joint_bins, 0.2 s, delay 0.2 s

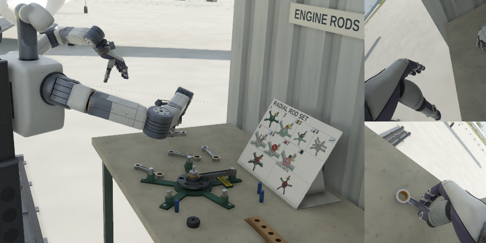R joints 65 54 -66 89 96 -62 -36, 586 -236 53, 0 0 -100, 45 89 0, 11, tips 15 33 124, 24 59 126, 6 60 125, -10 40 60, -21 40 54. L joints 109 26 -84 115 -106 95 -92, 485 25 268, 0 0 -100, -100 0 0, 96, tips 15 12 123, 21 -106 124, 4 -106 125, -13 -107 122, -28 -104 102. Torso joints 683. Base. Camera -850 -1689 796, 68 66 -32, 70 -71 3

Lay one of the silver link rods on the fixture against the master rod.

118 159 134 151 136 137 132 0 128 128 128 128 128 128 128 128 128 128 128 128 128 128 128 128 128 128 129 128 128 128 255 128 128 128 128 128 128 128 128 128 128 128 128 128 128 128 128 128 128 128
